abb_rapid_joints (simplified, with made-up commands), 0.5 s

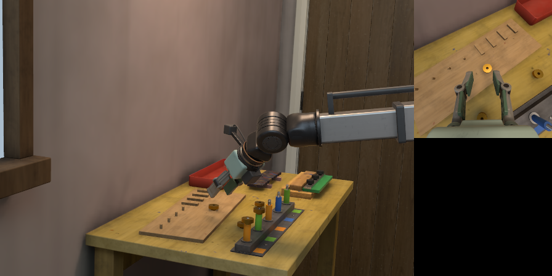R joints -11 81 140 140 -35 -50 -125, 907 64 848, 61 -33 -72, -48 -88 0, 41. Torso joints 637. Camera 415 1450 1220, 35 -92 -17, -93 -37 4
MoveAbsJ [-10.9,81.1,140.1,140.1,-34.8,-50.0,-125.3], v10, fine, tool0;
g_MoveTo 41.1;
Set_torso [637.4];

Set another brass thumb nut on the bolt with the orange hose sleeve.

MoveAbsJ [-8.8,77.1,140.9,140.9,-44.6,-36.2,-122.1], v100, fine, tool0;
